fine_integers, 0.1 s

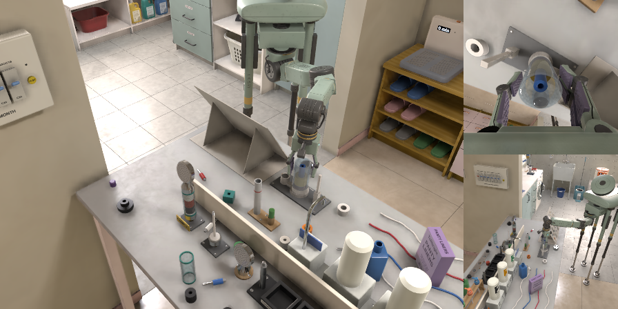R 883 31 993, 1 -1 -100, -33 -95 0, 67. Base. Camera 1954 -187 1944, -77 -2 -64, -2 100 -1
88303,3062,99336,30940,-5197,237,6655,0,0,0

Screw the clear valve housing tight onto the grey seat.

88256,3048,99335,31252,2210,277,6658,-2,-15,0
